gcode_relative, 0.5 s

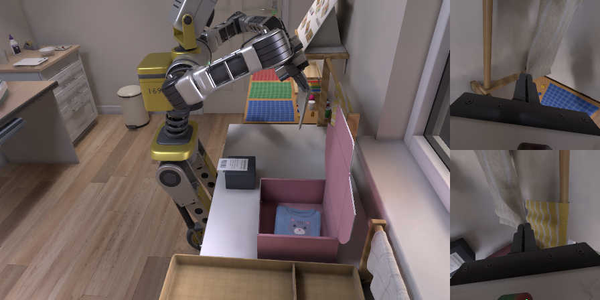R 458 1 330, 54 -4 -84, 84 -6 55, 2. L 473 212 329, 58 -4 -81, -81 6 -58, 2. Base. Camera 254 -1125 810, -8 83 -55, 100 5 -6

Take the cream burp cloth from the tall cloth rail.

T1 G91 G1 X11.8 Y-1.8 Z-52.9 A0.0 B1.3 C-0.1 S0.0
T2 G91 G1 X12.9 Y-1.7 Z-52.3 A0.1 B2.5 C0.0 S0.0
